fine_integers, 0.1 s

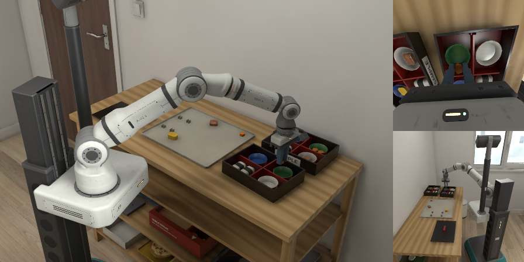R 642 383 89, 0 -1 -100, -40 -92 1, 20. Base. Camera 912 -1049 1073, -34 78 -52, 92 40 0
64155,38265,8917,30700,-6348,-6,2026,0,0,0

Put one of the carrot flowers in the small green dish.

64349,38213,8400,30719,-6365,83,1968,7,1,-4
